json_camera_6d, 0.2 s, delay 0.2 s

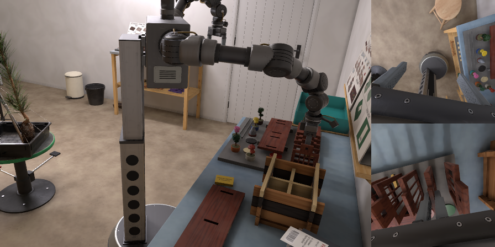R 527 101 1326, -4 92 40, -41 35 -84, 9. L 177 -444 1800, -4 92 40, 59 34 -73, 110. Base. Camera 732, 4 -91 -40
{"right": {"position": [0.527, 0.101, 1.326], "rotation": [0.911, 0.195, -0.362, -0.410, 0.352, -0.841], "gripper": 0.009}, "left": {"position": [0.177, -0.444, 1.800], "rotation": [0.804, -0.207, 0.557, 0.593, 0.344, -0.728], "gripper": 0.110}, "base": [0.000, 0.000, 0.000]}

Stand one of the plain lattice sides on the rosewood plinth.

{"right": {"position": [0.527, 0.082, 1.317], "rotation": [0.911, 0.194, -0.363, -0.410, 0.353, -0.841], "gripper": 0.000}, "left": {"position": [0.177, -0.444, 1.800], "rotation": [0.804, -0.207, 0.557, 0.593, 0.344, -0.728], "gripper": 0.110}, "base": [0.000, 0.000, 0.000]}
